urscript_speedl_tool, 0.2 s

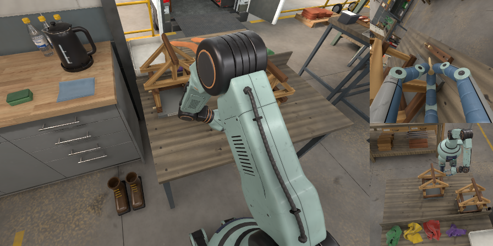R 237 602 440, 89 45 1, -43 86 -25, 6, tips 0 -12 146, 9 6 146, -9 5 146. Base. Head -17 53. Camera 1526, 0 80 61, 100 0 0

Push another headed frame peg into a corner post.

speedl(in_tool([-0.160, 0.024, -0.165, 0.89, -0.56, 0.37]), a=5)
rq_move(255)
set_thumb([0.000, 0.000, 0.000])
set_index([0.000, 0.000, 0.000])
set_middle([0.000, 0.000, 0.000])
set_base([0.000, 0.000, 0.00])
set_head([0.00, 0.00])
